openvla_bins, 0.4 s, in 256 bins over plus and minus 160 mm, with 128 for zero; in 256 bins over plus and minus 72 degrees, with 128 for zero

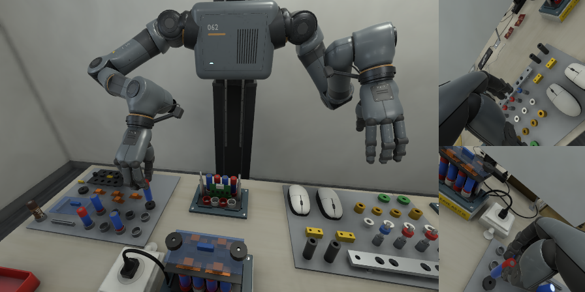R -190 90 502, 2 85 52, -22 51 -83, 10, tips 16 33 123, 25 59 125, 6 59 124, -13 42 57. L 360 -12 474, 30 76 58, 21 -64 74, 96, tips 17 13 122, 29 -106 123, 6 -107 125, -18 -107 121. Base. Camera 1190, -2 -85 -52

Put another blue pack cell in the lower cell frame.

198 109 127 128 120 123 0 128 128 128 128 128 128 128 128 128 128 128 128 128 128 128 128 128 128 255 128 128 128 128 128 128 128 128 128 128 128 128 128 128 128
